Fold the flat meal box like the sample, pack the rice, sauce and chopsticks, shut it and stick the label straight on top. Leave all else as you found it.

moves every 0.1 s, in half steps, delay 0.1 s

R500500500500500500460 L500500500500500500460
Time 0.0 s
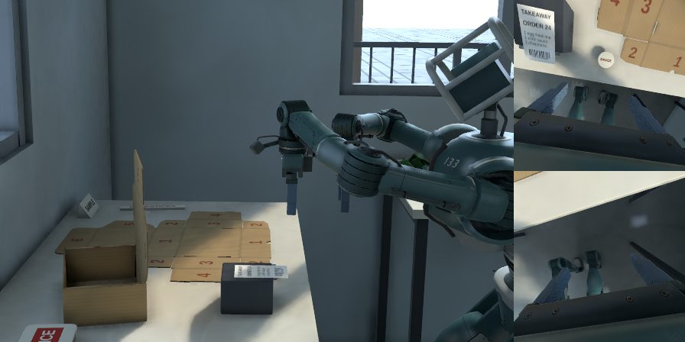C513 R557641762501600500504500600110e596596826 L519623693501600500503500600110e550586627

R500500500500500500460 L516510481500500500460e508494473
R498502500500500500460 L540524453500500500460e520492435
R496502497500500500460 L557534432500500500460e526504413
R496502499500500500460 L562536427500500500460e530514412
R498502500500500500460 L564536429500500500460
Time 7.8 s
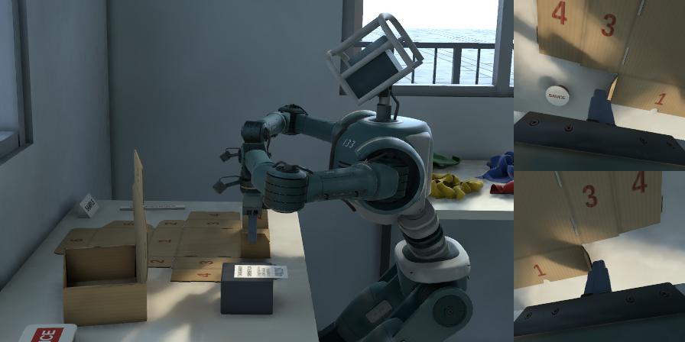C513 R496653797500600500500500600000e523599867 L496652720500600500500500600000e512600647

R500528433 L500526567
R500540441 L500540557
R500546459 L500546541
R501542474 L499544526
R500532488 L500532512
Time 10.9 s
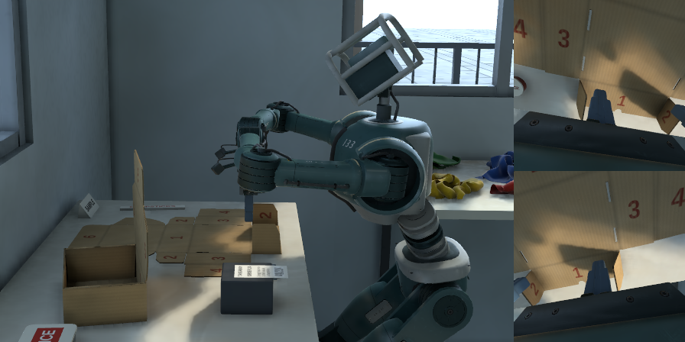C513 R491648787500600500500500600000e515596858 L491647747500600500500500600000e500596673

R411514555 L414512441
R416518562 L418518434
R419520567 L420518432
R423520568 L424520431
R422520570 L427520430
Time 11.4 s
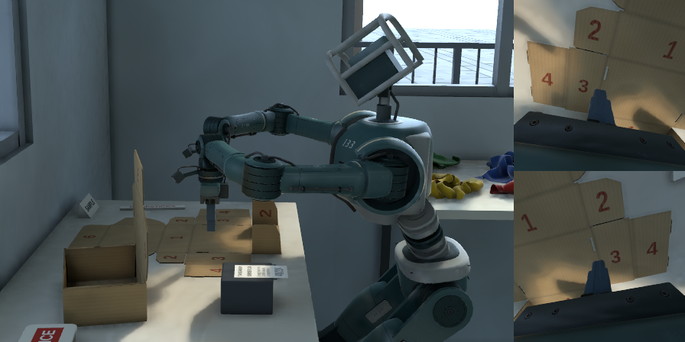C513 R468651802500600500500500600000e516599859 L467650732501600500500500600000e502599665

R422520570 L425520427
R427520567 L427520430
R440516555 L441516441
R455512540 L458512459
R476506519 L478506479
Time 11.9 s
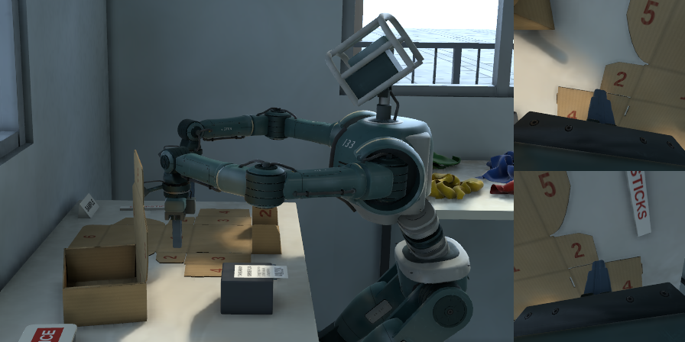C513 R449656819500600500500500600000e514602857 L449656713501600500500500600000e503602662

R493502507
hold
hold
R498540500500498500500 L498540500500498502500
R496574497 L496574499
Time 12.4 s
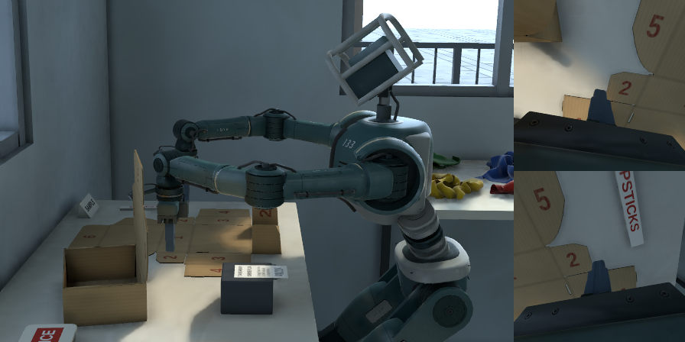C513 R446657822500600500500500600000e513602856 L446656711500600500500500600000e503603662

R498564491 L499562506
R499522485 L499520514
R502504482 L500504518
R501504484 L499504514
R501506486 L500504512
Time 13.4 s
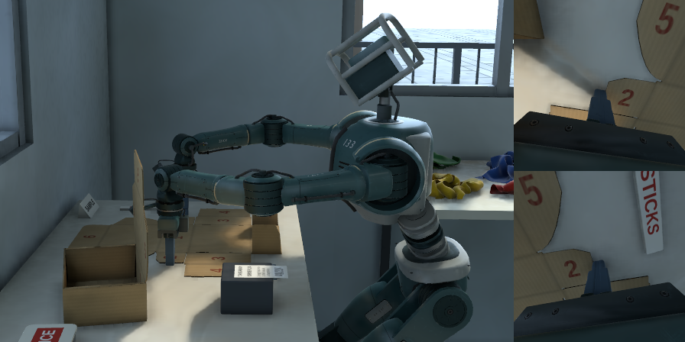C513 R445667819500600500499500600000e511606854 L445666713500600499499501600000e502607665

R500450482 L498450518
R501446476 L501446525
R501480486 L501478515
R500518502 L500518498502500498500
R499534514 L501534486
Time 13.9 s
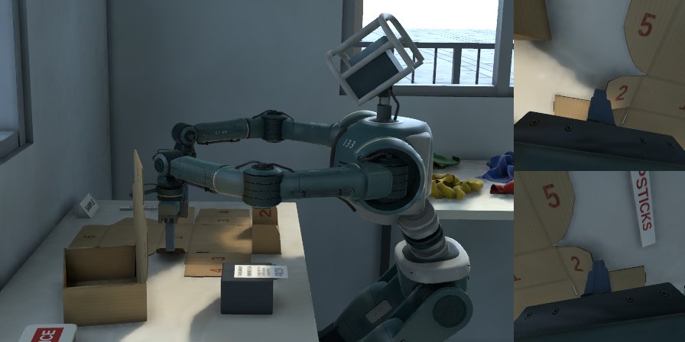C513 R445660818500600501499499600000e511604854 L445660714500600499499501600000e502604666

R499530514 L501532486
R500526508e503504505 L500526492
R500522500 L500520502
R500498490 L500500510
R501476484 L501476515
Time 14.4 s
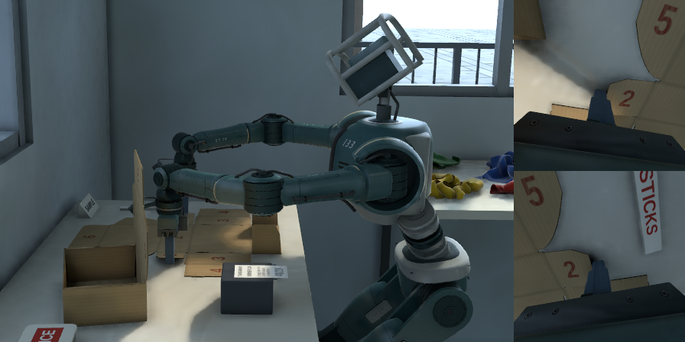C513 R445666819500600500499500600000e512605855 L445666713500600500499500600000e502607664

R501458478 L500458520
R502454470 L500454529
R500456459 L500456541
R502462449 L500462549
R502474441 L500474559
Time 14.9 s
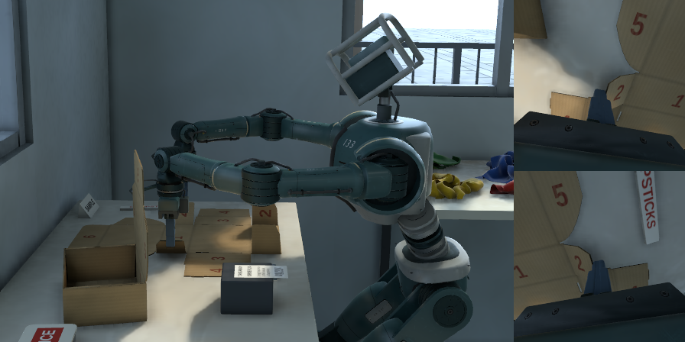C513 R445655813500600500499500600000e510601852 L445655719500600499498501600000e501603668

R502488433 L498488567
R500498431 L498498569
R503510427 L500510571
R502528433 L498528567
R500542443 L498540559
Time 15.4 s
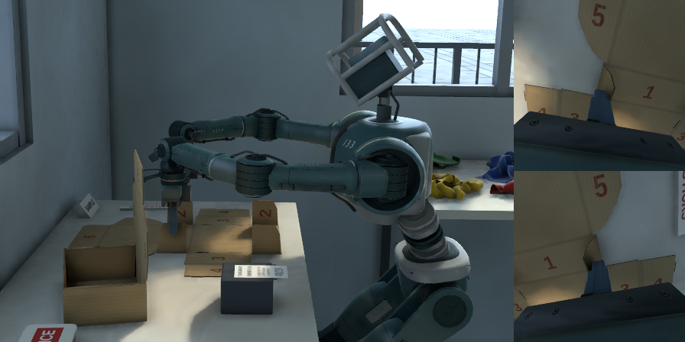C513 R446654795500600500499500600000e505600843 L445654737500600500499500600000e497601682

R500546459 L499546543
R501544476 L499544526
R500532488 L500532512
R499520494 L499520504
R498510498 L500510502
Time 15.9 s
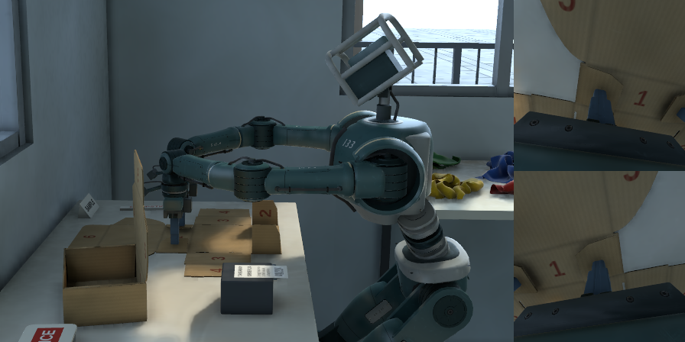C513 R446664787500600500499500600000e502605837 L445664745500600500499500600000e496606691

hold
hold
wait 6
R502460490498500500540 L502460511502500500540
R510418484498500500540 L511418517502500500540
R535404491498500502540 L537406510502500500540e505446476
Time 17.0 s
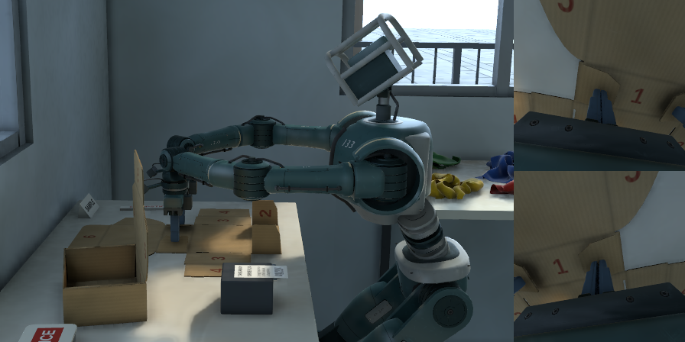C513 R446659786500600499499501600008e502604837 L445659747500600501499499600005e496606691

R562426507498500500540 L564426495502500500540
R582460529498500500540 L583460474502500498540
R588486547498500500540e548490585 L591486457502500498540
R577508571498500500540 L581508433502500498540
R555518589498500498540 L561518415502500498540
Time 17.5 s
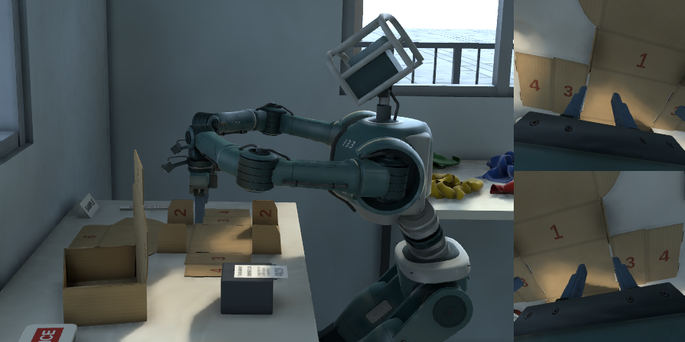C513 R464646792499600498499502600053e509597850 L464646741499600502499498600050e499597676

R537528599498500498540 L541528400502500498540
R523530605498500498540 L530530396502500498540
R517532606498500500535 L522532394502500498538
R513532603498500500500 L517532397
R511526584 L513526417
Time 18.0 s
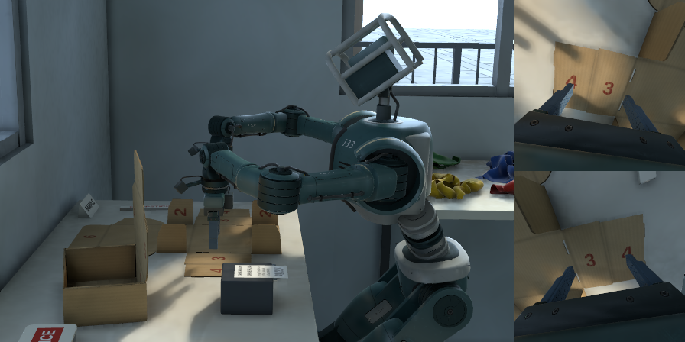C513 R472653819499600495499505600098e527601870 L473653715499600505499495600095e510602650

R507518563 L508518440500500498500
R501508533 L505510468
R500504510
R500502500500500500500
hold
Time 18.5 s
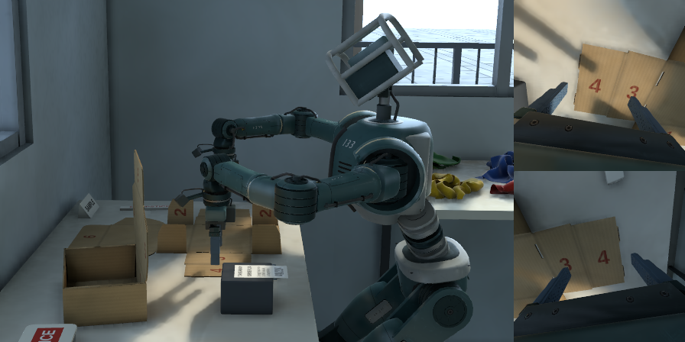C513 R474657830500600495499505600110e535603876 L474656704500600505499495600110e519604640

R500506500 L500506500
R501536496e498506500 L500538498
R503566495e498512498 L503566496
R502554488 L503554505
R501522484 L501522515
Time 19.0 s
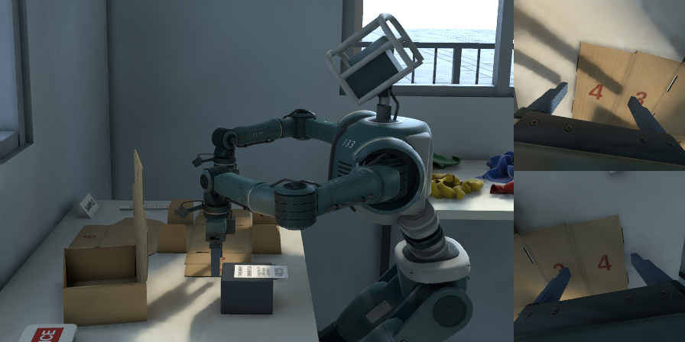C513 R474666829500600495499505600110e535605876 L475665703501600505499495600110e519607640

R500504480 L500506520
R502504482 L500504518
R501504486 L499504514
R500504492496500499500 L500504510
hold
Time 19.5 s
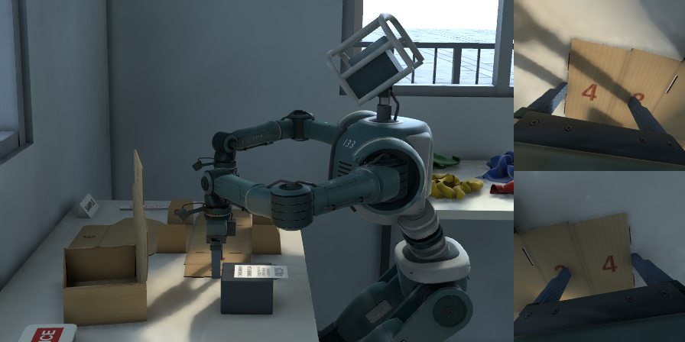C513 R474666826500600497499503600110e533605875 L475666706500600503499497600110e517608642

hold
R500488492 L500488508
R500470490 L500470510
R501452484 L501452516
R501446476 L501446525
R501448464 L499446535e486472518
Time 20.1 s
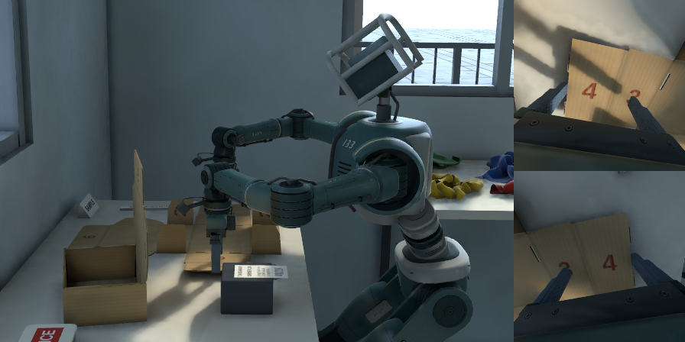C513 R474661826500600497499503600110e533604875 L475661706500600503498497600110e516606642

R502458462 L499456536
R502488482 L500488518
R500522508 L500524492
R500540518 L500540482
R499544516 L501542484
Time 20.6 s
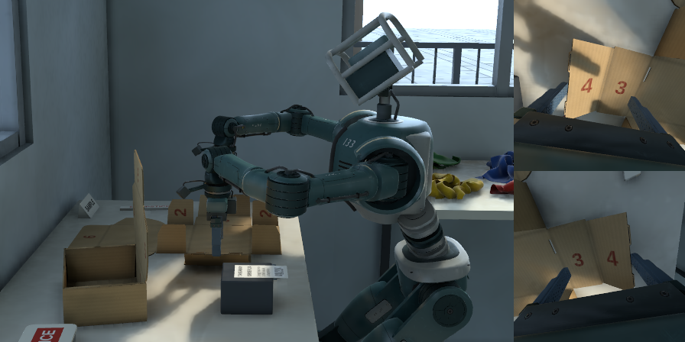C513 R474655823500600497499503600110e531602874 L475654709500600503499497600110e515603644

R499538514 L501538486
R499532514 L500532488
R500526508 L500526492
R500522500 L500520502
R500500490 L500500508
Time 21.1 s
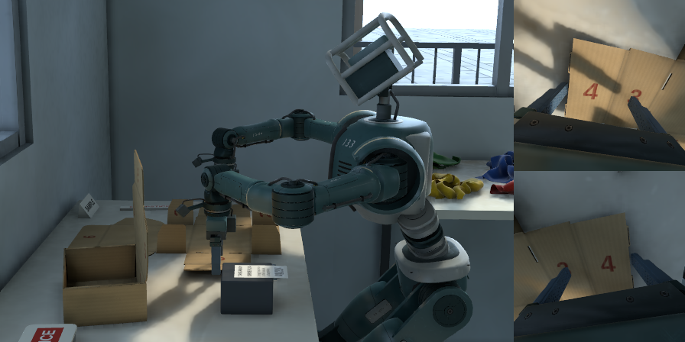C513 R474664827500600495499505600110e534605875 L475664705500600505499495600110e518607641

R501476484 L501476515
R501458478 L500458520
R500452469 L500452531
R500454459 L500454541
R502462449 L500462551
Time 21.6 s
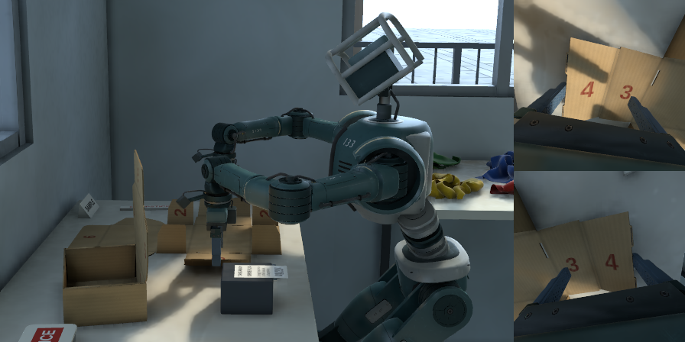C513 R474658823500600496499504600110e532603874 L475657709500600504499496600110e515604644

R501472437e468482475 L500472561
R502484431 L498484567e468488544
R502496421 L498494577e464488556
R501508416 L499508584
R502528423 L498526579
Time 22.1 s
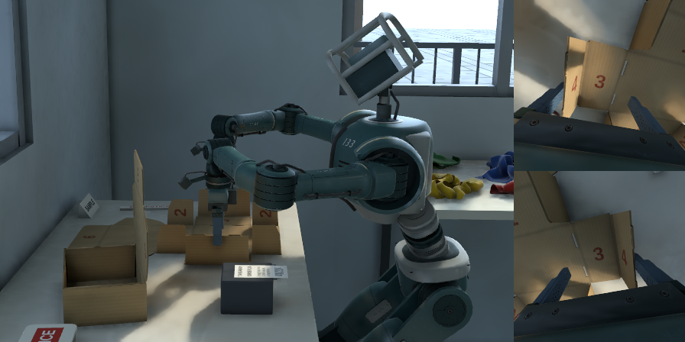C513 R474651807500600496499504600110e523599867 L475651725500600505499495600110e507601655

R502540433 L498542567
R501550453 L499550547
R500548469 L498548528
R499536485 L499534516
R499522494 L500522508
